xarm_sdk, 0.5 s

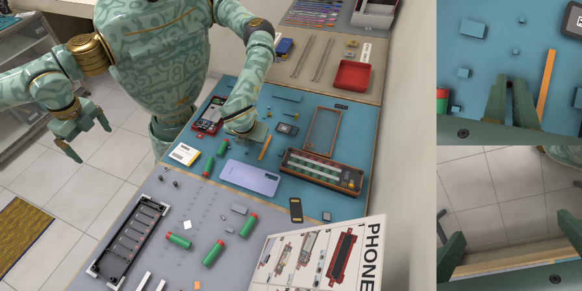R 342 -359 99, 0 1 -100, -50 87 1, 110. L 565 31 24, -19 36 -91, 87 49 1, 9. Base. Camera 941 -293 610, -56 31 -77, 57 81 -9
right.set_servo_cartesian([342.1, -358.7, 99.5, 179.5, 0.0, -150.1])
right.set_gripper_position(850)
left.set_servo_cartesian([565.0, 31.0, 23.7, 179.6, -23.9, 119.3])
left.set_gripper_position(69)
base.move(0.0, 0.0, 0.0)

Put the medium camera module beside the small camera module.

right.set_servo_cartesian([406.2, -302.7, 83.4, 179.0, -9.3, -159.4])
right.set_gripper_position(174)
left.set_servo_cartesian([521.3, 14.8, 61.6, 177.3, -17.2, 120.1])
left.set_gripper_position(58)
base.move(0.0, -0.1, 0.0)
